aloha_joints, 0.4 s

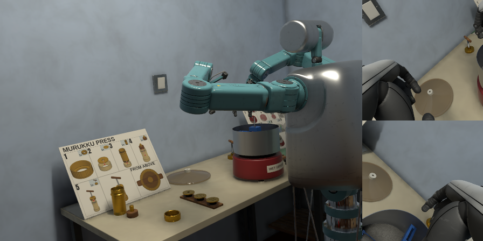R joints 126 19 -102 114 76 -80 97, 469 -23 290, 0 0 -100, 100 0 0, 47, tips 15 4 124, 15 89 126, 6 44 74. L joints 113 71 -84 125 90 -67 48, 450 217 326, -7 -25 -97, -97 25 0, 25, tips 16 -19 106, 16 -75 108, 6 -43 74. Torso joints 284. Base. Camera -634 1283 528, 76 -64 -14, -65 -75 -10
[1.977, 1.233, -1.468, 2.179, 1.579, -1.166, 0.839, 0.26, 0.016, -0.019, 0.106, 0.016, -0.075, 0.108, 0.006, -0.043, 0.074, 2.198, 0.330, -1.784, 1.985, 1.319, -1.394, 1.688, 0.49, 0.015, 0.004, 0.124, 0.015, 0.089, 0.126, 0.006, 0.044, 0.074, 0.284, 0.000, 0.000, 0.000]

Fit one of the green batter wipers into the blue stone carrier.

[1.975, 1.234, -1.469, 2.180, 1.578, -1.165, 0.839, 0.26, 0.016, -0.019, 0.106, 0.016, -0.075, 0.108, 0.006, -0.043, 0.074, 2.176, 0.544, -1.824, 1.943, 1.292, -1.299, 1.435, 0.24, 0.016, 0.028, 0.122, 0.016, 0.068, 0.124, 0.006, 0.044, 0.072, 0.285, 0.000, 0.000, 0.000]
